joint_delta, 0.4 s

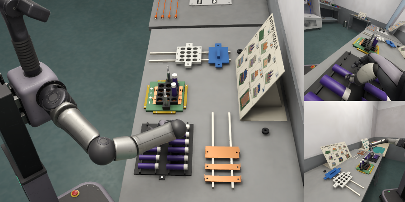R joints 106 92 59 95 -44 -72 -50, 360 -315 49, -38 32 -87, 65 76 0, 13, tips 13 21 105, 12 58 106, 5 36 62, -8 34 55. Torso joints 759. Base. Camera -195 -1310 1263, 36 65 -67, 82 -56 -9

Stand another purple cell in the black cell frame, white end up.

R479478474478522526457505t499496500i500503500m500500500r500500500 B500500500
